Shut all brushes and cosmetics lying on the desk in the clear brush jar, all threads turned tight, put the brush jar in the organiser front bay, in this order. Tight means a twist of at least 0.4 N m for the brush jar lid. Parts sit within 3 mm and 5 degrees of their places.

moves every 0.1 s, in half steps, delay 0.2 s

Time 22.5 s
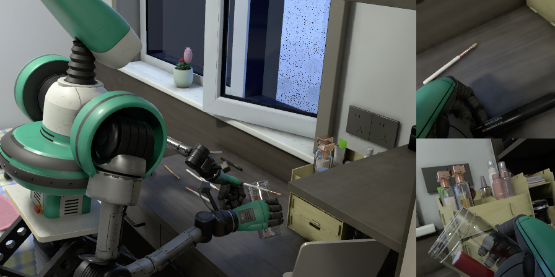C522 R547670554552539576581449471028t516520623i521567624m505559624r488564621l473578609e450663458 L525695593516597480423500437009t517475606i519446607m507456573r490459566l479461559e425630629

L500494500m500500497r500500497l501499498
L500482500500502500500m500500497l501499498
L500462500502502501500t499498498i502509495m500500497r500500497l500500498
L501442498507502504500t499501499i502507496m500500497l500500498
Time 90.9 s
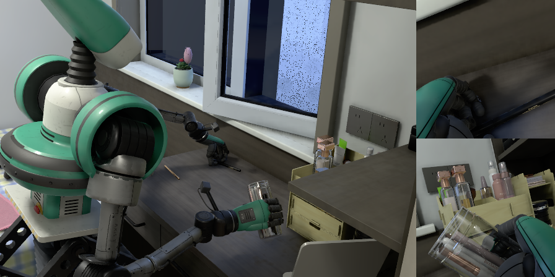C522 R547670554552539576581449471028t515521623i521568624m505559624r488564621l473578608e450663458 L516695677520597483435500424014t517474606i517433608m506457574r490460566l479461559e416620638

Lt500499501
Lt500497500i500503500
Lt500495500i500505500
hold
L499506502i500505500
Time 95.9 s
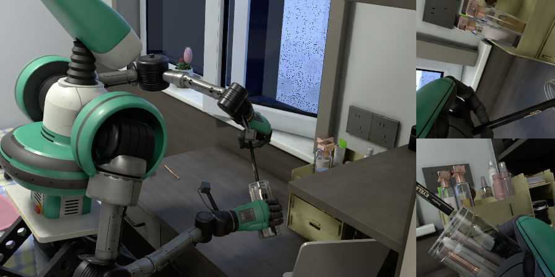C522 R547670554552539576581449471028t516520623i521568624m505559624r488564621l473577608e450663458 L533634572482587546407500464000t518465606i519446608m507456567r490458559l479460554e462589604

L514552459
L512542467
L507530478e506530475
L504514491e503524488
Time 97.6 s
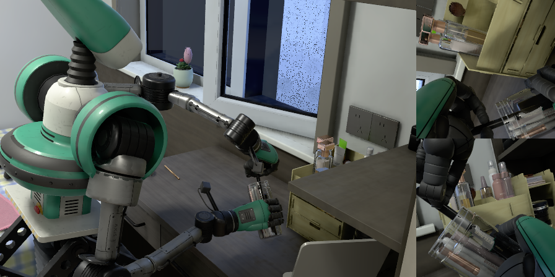C522 R547670554552539576581449471028t515520623i521568624m505559624r488564621l473578609e450663458 L538649561483587547407501464000t518465606i519446608m507456567r490458559l479460554e466599593

L495484511t500502500i500498500
L487476527498498499500t501503500i500497500
L474474548495498497500t501503500i500497500
L457490570490498493500t500508501i499490500m500500503r500500502l500500502
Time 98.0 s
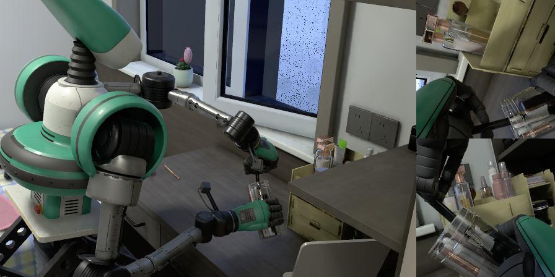C522 R547670554552539576581449471028t515520623i521568624m505559624r488564621l473578609e450663458 L537648562483587547407501464000t517466607i519445608m507456567r490458559l479460554e466598594

L445508588484498492500t499506500m500500505r500500503l500500503e438510610
L436522599481496493500t499503500m500500506r500500503e418516616
L431530603479496491500i499497499e401522612
L430534605479496491500t500499500m500500503r500500502l500500502e386524603
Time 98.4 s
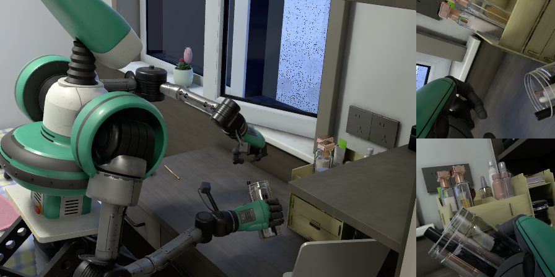C522 R547670554552539576581449471028t515520623i521568624m505559624r488564621l473578609e450663458 L529645576486591540407502463012t517474607i518436608m507457569r490458561l478460556e457599612

L429532606479496491500i499500500e375522591
Re505500496 L429532606480496490500e363516576
L429536606479496491500r500501501l501501501e357514560
L428532608479496491500e354506542
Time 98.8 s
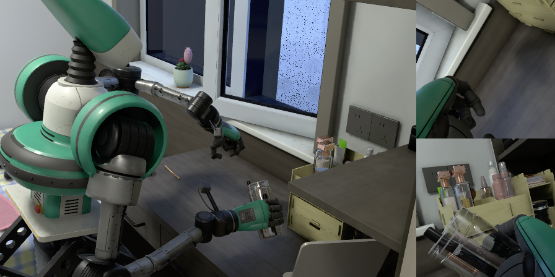C522 R547670554552539576581449471028t515520623i521568624m505559624r488564621l473578609e450663458 L514652597492597524408502460013t517473607i517433607m507457574r490458564l478460558e433603635

L426534607479496491500r500501501e352500526
Rt501529493 L426534607478496490500r500501501e358496510
L427534605478496490500e368488498
L427536605479496491500
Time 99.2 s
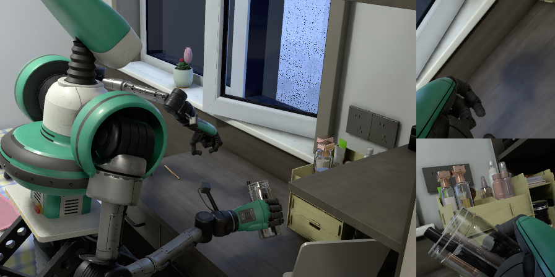C522 R547670554552539576581449471028t515520623i521568624m505559624r488564621l473578609e450663458 L499660619498600508409502458013t517473607i517434608m507457574r490459565l479461559e402605644

L427534605479496491500r500500501
L428534604478496490500
L430536600479496489500
L441544584482498491500
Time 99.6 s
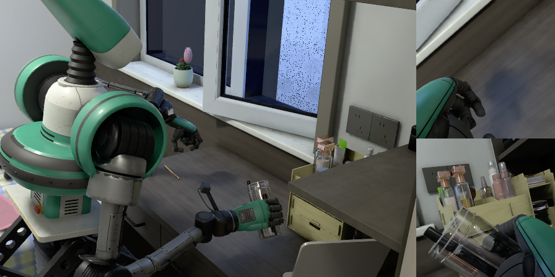C522 R547670554552539576581449471028t515521623i521568624m505559624r488564621l473578609e450663458 L484668640505600491411500455013t517473607i517434608m507457574r490460566l479461559e376602642

L454552563487498494500
L473560538492498497500
L490564515
L498554503
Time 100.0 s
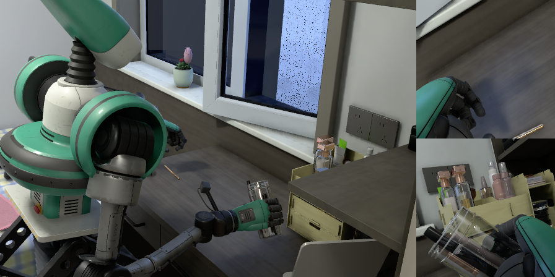C522 R547670554552539576581448471028t515521623i521568624m505559624r488564621l473578609e450663458 L471677658512597478412500453013t517473607i517434608m507457574r490460566l479461559e367601639

L498536499
L498516499
L501504498
hold
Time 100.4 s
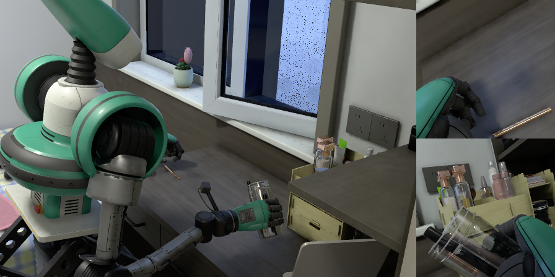C522 R547670554552539576581449471028t515521623i521568624m505559624r488564621l473578609e450663458 L470687660512597477412499452013t517473607i517434608m507457574r490460566l479461559e370604640

hold
L499506497
L498514496500502500500
L498524496
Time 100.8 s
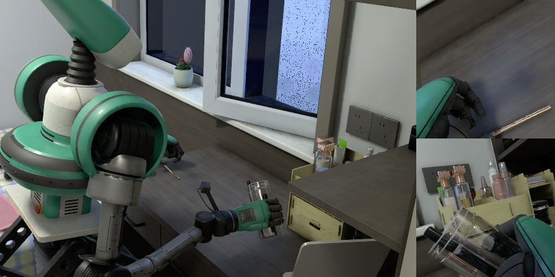C522 R547670554552539576581449471028t515521623i521568624m505559624r488564621l473578609e450663458 L470689660512597477412500452013t517473607i517434608m507457574r490460566l479461559e370604640

L498528499
L498524499
L498516499
hold
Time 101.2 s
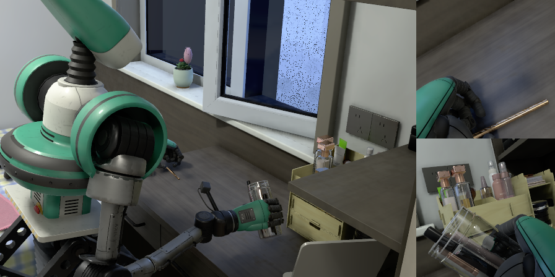C522 R547670554552539576581449471028t515521623i521568624m505559624r488564621l473578609e450663458 L470693660512597477412500453013t517473607i517434608m507457574r490460566l479461559e371606640

hold
L500502500
hold
Lt500497500i500503500
Lt500495500i500505500
hold
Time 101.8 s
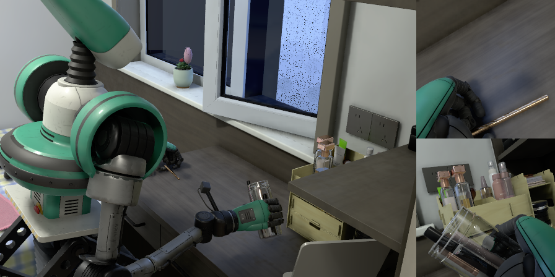C522 R547670554552539576581449471028t515521623i521568624m505559624r488564621l473578609e450663458 L470695660512597477412500453013t517473606i517434608m507457574r490460566l479461559e372607640

Li501505500
Lt500498500i501505500
Lt500498500i501505500
Lt500497500i500505500
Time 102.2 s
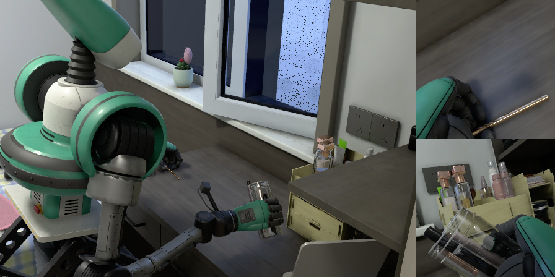C522 R547670554552539576581449471028t515521623i521568624m505559624r488564621l473578609e450663458 L470695660512597477412500453005t517468606i518440608m507457574r490460566l479461559e372607640

Lt500497500i500505500
Lt500497500i500505500
Lt500497500
Lt500501500i500501500
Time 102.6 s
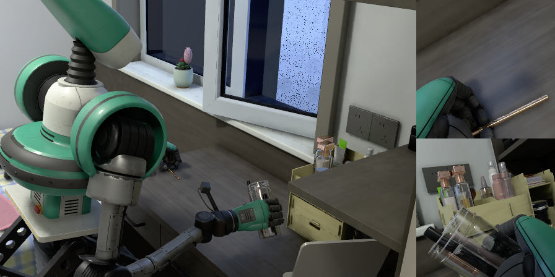C522 R547670554552539576581449471028t515521623i521568624m505559624r488564621l473578609e450663458 L470695660512597477412500453000t518465606i519446608m507457574r490460566l479461559e372607640

Lt500499499i500502499m500500499r500500499
Lt500498498i501503497m500500497r500500497l500500498
L498492499i501503498
L501480498t501496499i501504499m500500497r500500497l500500497
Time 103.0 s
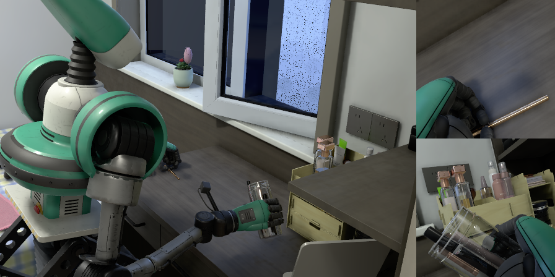C522 R547670554552539576581449471028t515521623i521568624m505559624r488564621l473578609e450663458 L470695660512597477412500453000t518465606i519447608m507457574r490460566l479461559e372607640

L508462491503500499500i500504499m500500497r500500497
L517448478506502502500i500504498m500500497r500500497l501499498
L535436453511502505500t500497499i500503498m500500497r500500497l501499498
L552430431516502508500m500500497r500499498l500499498e516488508
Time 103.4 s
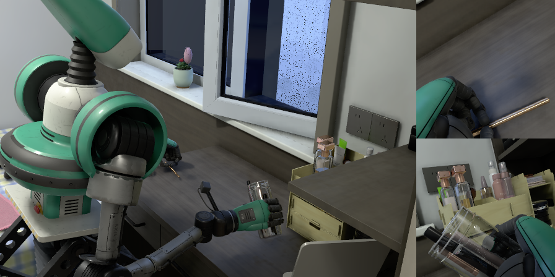C522 R547670554552539576581449471028t515521623i521568624m505559624r488564621l473578609e450663458 L471690658512597478412500453000t518464606i519448608m507457570r490460562l479461556e371605640

L564426415521502509500m500499498
L570426410522502510500t500496498i501504497r499499499l500499499
L571428405522502510500m500499498r499499498l500499498
L570426402522502510500t500495498i501505497
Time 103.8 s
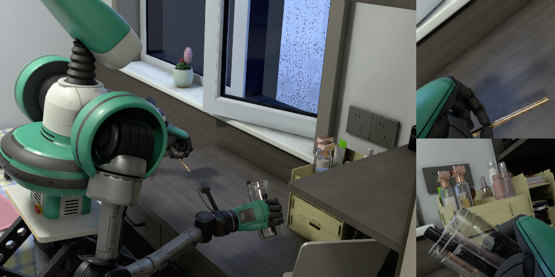C522 R547670554552539576581449471028t515521623i521568624m505559624r488564621l473578609e450663458 L482675643506599491411501455000t518464606i519448608m507456566r490459559l479460554e374603642

L570428402522504510500i501506497m500500497r500499498e615500510
L570430402521504511500r500499498l500500499e633492500
L571434401523504512500e644490488
L572442396523502512500i501505497r500499499e652486472
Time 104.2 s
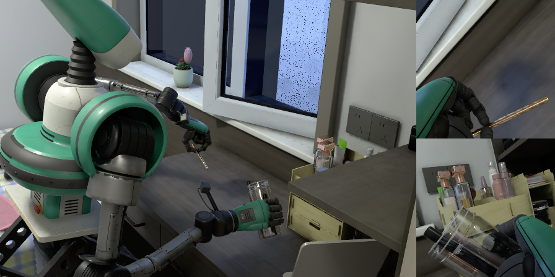C522 R547670554552539576581448471028t515521623i521568624m505559624r488564621l473578609e450663458 L495662626500600506410502457000t518464606i519448608m507455564r490458558l478459552e394605645

L573444395523504512500t500497499i500503498e652480453
L574446393523504512500m500500502r500500502l501500501e648472433
Rt502529493l501498500 L572448392524504511500m500500503r500501503l501501502e641466415
L572452392526504512500m500500503e626464400
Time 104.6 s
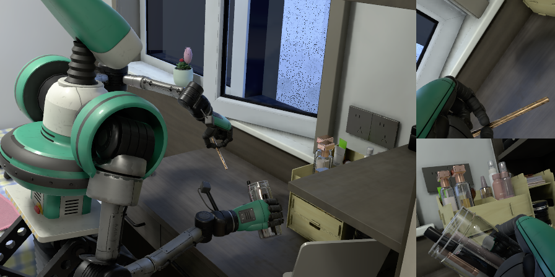C522 R547670554552539576581449471028t515521623i521568624m505559624r488564621l473578609e450663458 L512647603490596525408501460000t518464606i519448608m507456563r490457556l478459551e425602639

L569452397524504511500m499500503r500501502l500501502e609466390
L562456404521504509500e588466390
L546468425515504507500i501503498
L530478453511504505500i501504497m500500499r500500499l501500500
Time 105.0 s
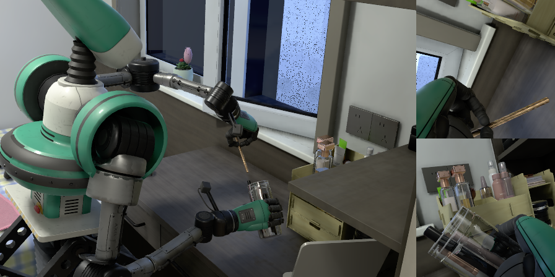C522 R547670554552539576581449471028t516521623i521568624m505559624r488564621l473578608e450663458 L527636582483589543407501462000t518464606i519448608m506456567r490458559l478460554e453594618

L514488478i501503498l501499499
Lt500498499
L500500500m500500501r500500501
Ll500500501
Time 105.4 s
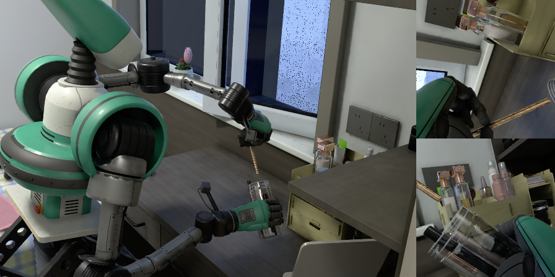C522 R547670554552539576581449471028t516521623i521568624m505559624r488564621l473578608e450663458 L533632573481585550407501464000t518464606i519448608m506456566r490458559l479459554e462590604

hold
L499506497
L502516494
L507532481
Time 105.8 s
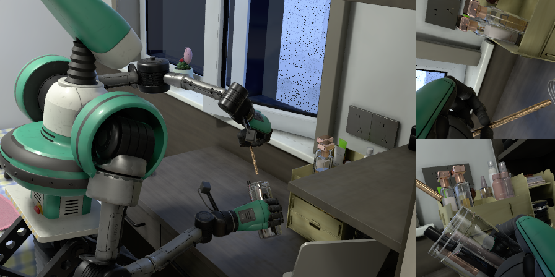C522 R547670554552539576581449471028t516521623i521568624m505559624r488564621l473578608e450663458 L533632573482585549407501464000t518464606i519448608m506456567r490458560l478459554e462590604

L512544470
L514554459
L515558455
L513548461
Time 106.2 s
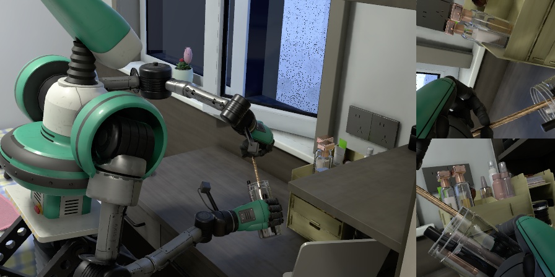C522 R547670554552539576581449471028t516521623i521568624m505559624r488564621l473578608e450663458 L535640568482585549407501464000t518464606i519448608m506456567r490458560l478459554e464594600

Rt500528493l500499500 L510534473
L504518486
Lt501497499
hold
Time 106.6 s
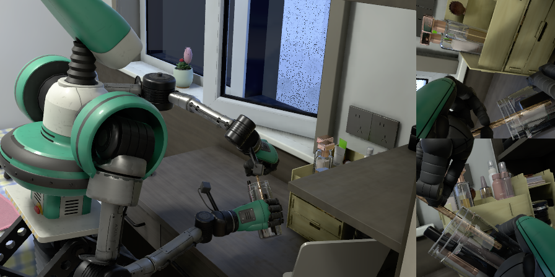C522 R547670554552539576581449471028t516521623i521568624m505559624r488564621l473578608e450663458 L538649561482585549407501464000t518464606i519448608m506456567r490458560l478459554e466599592

hold
L499496502t500499499i500501499
L498494503t499500500i500501500
L497490508t500501500i500499500
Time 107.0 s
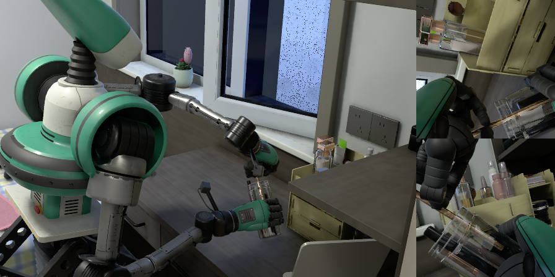C522 R547670554552539576581449471027t516521622i521568624m505559624r488564621l473578608e450663458 L538649561482585549407501464000t518464607i519448608m506456567r490458560l478459554e466600591

L494484513t500502500i500498500
L484474525498496499500t500503500i500497500e492482528
R499498502 L471470541497492498500t500505500i499493500m500500501r500500501l500500501e483480549
R492498509502496504500 L451482561494488494500t499509501i498488500m500501504r500500502l500500502e473492571
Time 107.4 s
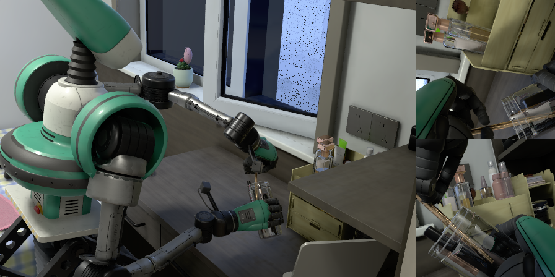C522 R547670554552539576581449471027t516521622i521568624m505559624r488564621l473578608e450663458 L537647563482585549407501464000t518466606i519446608m506456567r490458560l478459554e466599593

R484498521506490506500 L434498576494482491500t499513500i498484499m500501505e457506589
R471494538510480511500 L423508586490476489500t498515503i498483499m500500505r500500502l500500502e444494595
R462492552514472516500 L416514589490474489500t497517510i498483506r500500502e436484592
R455492559517468518500 L414518590490472489500t498515515i498483515e430466586
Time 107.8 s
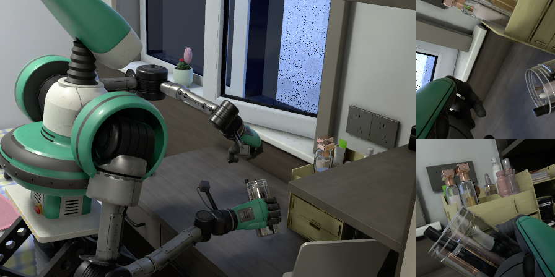C522 R545670557547538580584452474027t516521622i521568624m505559624r488564621l473578608e450663458 L525644577482588543411504454018t517477607i517432608m506457572r490458562l478459556e460597608

R453492562518466521500 L414520589490472489500t500513514i498488515m500500501r500500502l500500501e423462579
R453492565518466521500 L413518591489472488500t501505507i500494508e408480576
R453492565518466521500 L411520590488472490500i500499502r500501501e400502571
R453494565518466521500 L410522592489472491500t500499499r500501501l501501501e393510562
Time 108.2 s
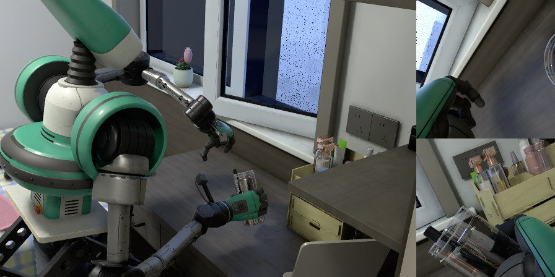C522 R534668571521532592594467490027t516521622i521568624m505559624r488564621l473578608e458663455 L506649595483593532423508437047t515496623i515411623m506456574r490459564l478459558e444591627

R452498564516466520500 L413524591490474489500r500501501l501502502e384514554
R452498567515470517500 L413526591490474489500l500501501e375514543
R452502567514472516500 L411528590490474489500t500501500l500501501e369514530
R450504566512474515500 L411528590490474489500
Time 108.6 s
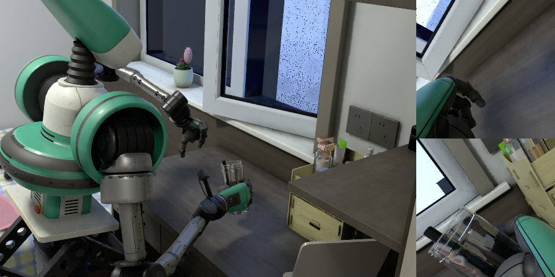C522 R523667585493521598598481511027t516521622i521568624m505559624r488564621l473578608e469663457 L488654614486597520437507422047t515495623i515411624m506456574r490460566l479461559e421592641

R451508566510476514500 L409530589489474491500
R451510568511478512500 L409530589489474491500
R452510567511478512500 L410530587490474489500
R452508567510478514500 L413530587490474489500
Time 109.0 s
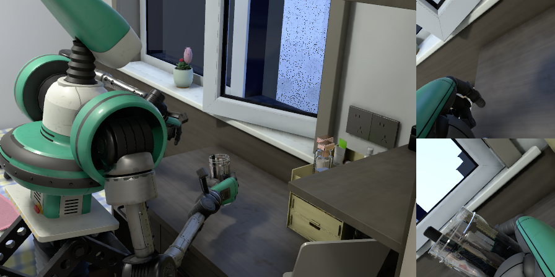C522 R512668600474510596596490527027t516521622i521568624m505559624r488564621l473578608e473665466 L469660632491599509454504411047t515496623i515411624m506456574r490460566l478461560e391596645

R453508565510478514500 L420534579492476490500
R462512552510482511500 L440542559495482492500
R473514538507488507500 L461548539496488495500
R486516522502494504500e496502524 L481542519
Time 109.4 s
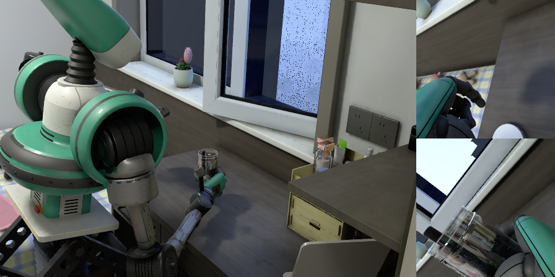C522 R502670613459500591591496541027t516521622i521568624m505559624r488564621l473578608e473666479 L453666648498600502470501405047t515496623i515411624m506456574r490460566l478461560e365597639

R495516508e501500510 L494530506
R500514500e498500503 L501516498
R501508498e496500502 L501504498
R498506499
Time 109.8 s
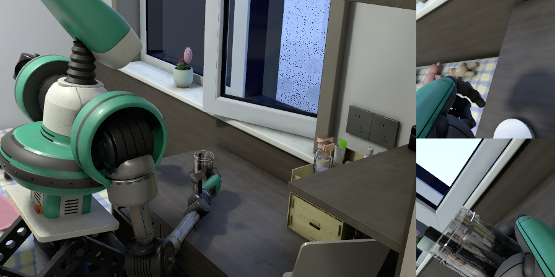C522 R498673618454495589589498546027t516521622i521568624m505559624r488564621l473578608e472667485 L448675653500600500475500403047t515496623i515411624m506456574r490460566l478461560e361598637

hold
hold
Rt499527494i500485497r500493497l500498500
hold
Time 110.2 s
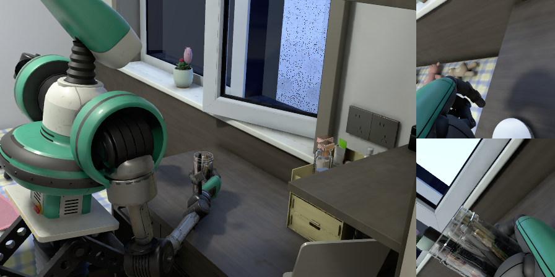C522 R498674618454496589589498546027t516521622i521568624m505559624r488564621l473578608e471667486 L448676653500600500475500403047t515496623i515411624m506456574r490460566l478461560e362598637

hold
Rt499528494i499483496
L502498501
hold
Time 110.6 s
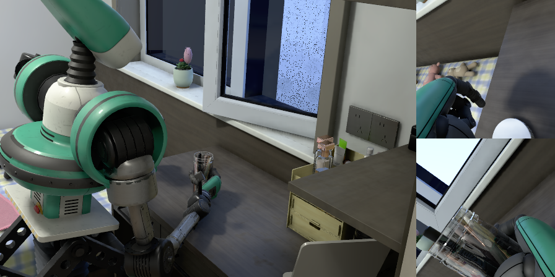C522 R498674618454496589589498546028t516521623i522569625m505559624r488564620l473578608e471667486 L448676653500600500475500403047t515496623i515411624m506456574r490460566l478461560e362598637

hold
hold
R500494500
R500484500
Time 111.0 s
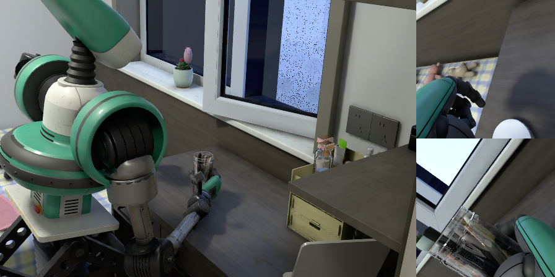C522 R498674618454496589589498546028t516520623i521569625m505559624r488564620l473578608e471667486 L448676653500600500475500403047t515496623i515411624m506456574r490460566l478461560e362598637

R500474500494498501500
R499470502489498502500
R497476501481498504500
R497488501475500505500e621452483
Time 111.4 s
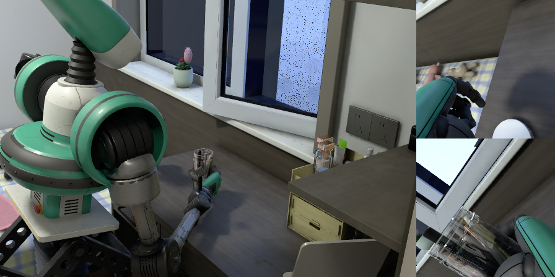C522 R498671618454498589589500546028t515520623i521568625m505559624r488564620l473578608e475666484 L448676653500600500475500403047t515496623i515411624m506456574r490460566l478461560e362598637

R502498497479500503500e588460490
R502498497493500500500
R497494501514498497500
R499490502528500494500
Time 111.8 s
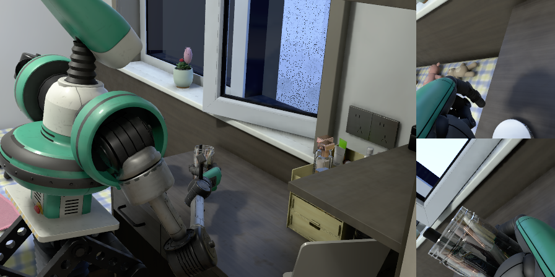C522 R498670618454510588589509545028t515520623i521568625m505559624r488564620l473578608e495659481 L449676653500600500475500403047t515496623i515411624m506456574r490460566l478461560e362598637

R501498498533500493500
R504502498532502495500
R502510497518502498500 L500500500
R501510498
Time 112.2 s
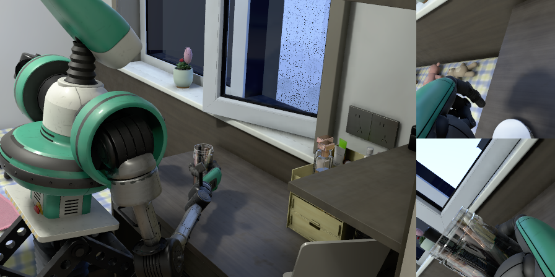C522 R498668618453494588588496547028t515520623i521568625m505559624r488564620l473578608e477666484 L448676653500600500475500403047t515496623i515411624m506456574r490460566l478461560e362598637

R500512500493500503500 L501500498
R500516500486500503500
R500518500489502502500t501529493r501494498l499498501
R500518500494502501500
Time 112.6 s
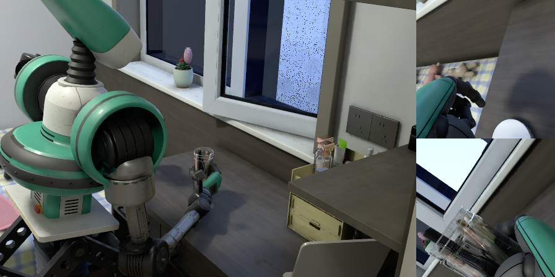C522 R498670618453491588588495546028t515520623i521568625m505559624r488564620l473578608e468667487 L448676653500600500475500403047t515496623i515411624m506456574r490460566l478461560e362598637

R498514499
R498508499
R500504500
hold
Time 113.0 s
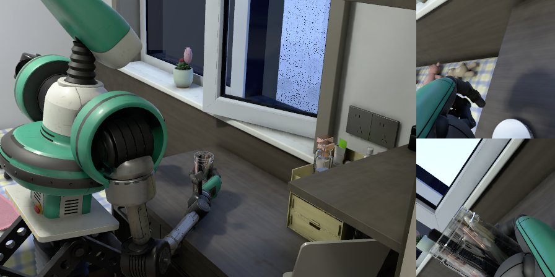C522 R498674618454495589589498546028t515521623i521568625m505559624r488564620l472578609e469667486 L448676653500600500475500403047t515496623i515411624m506456574r490460566l478461560e362598637

hold
hold
Lt500502500i501497501m500500504
Lt500507501i504492502m499495523
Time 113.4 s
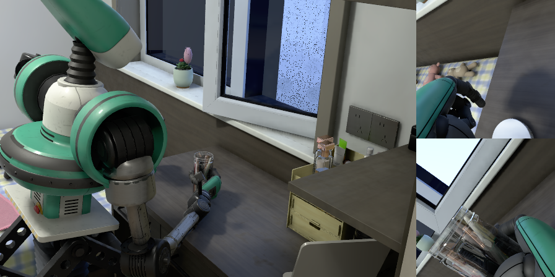C522 R498674618454496589589498546028t516521623i521568625m505559624r488564620l473578609e469667487 L448676653500600500475500403047t515496623i515411624m506456574r490460566l478461560e362598637

Lt500512501i506487501m499477542
Rl500499500 Lt500513500i506488500m500446544
Lt500509499i505492499m501444527
Lm502463507
